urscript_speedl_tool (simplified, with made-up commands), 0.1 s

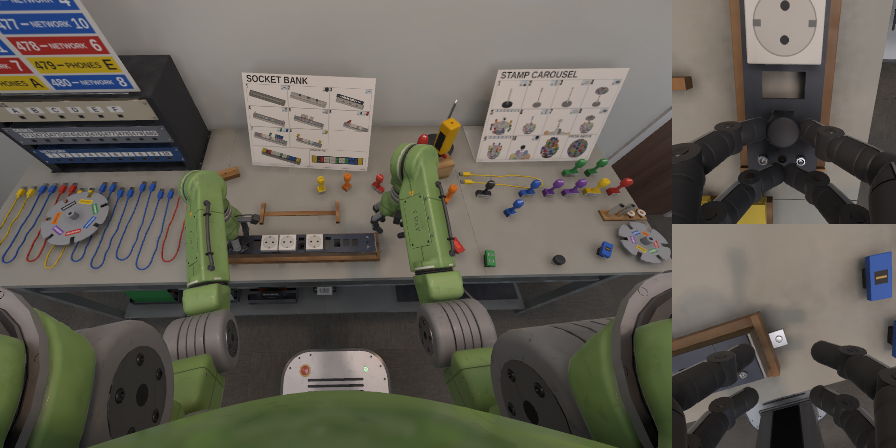R 153 674 372, 0 100 0, 97 0 -26, 39, tips 18 -28 146, 18 27 147, -18 27 147, -18 -28 147. L -281 731 354, 0 100 0, 1 0 -100, 19, tips 18 16 147, 18 -18 146, -18 -6 146, -18 6 146. Base. Camera 799, 0 87 49, 100 0 0

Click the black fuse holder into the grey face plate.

right: speedl(in_tool([0.000, 0.000, 0.000, 0.00, 0.00, 0.00]), a=5)
right: rq_move(177)
right: set_thumb([0.000, 0.000, 0.000])
right: set_index([0.000, 0.000, 0.000])
right: set_middle([0.000, 0.000, 0.000])
right: set_ring([0.000, 0.000, 0.000])
left: speedl(in_tool([0.000, 0.000, 0.000, 0.00, 0.00, 0.00]), a=5)
left: rq_move(213)
left: set_thumb([0.000, 0.000, 0.000])
left: set_index([0.000, 0.000, 0.000])
left: set_middle([0.000, 0.000, 0.000])
left: set_ring([0.000, 0.000, 0.000])
set_base([0.000, 0.000, 0.00])
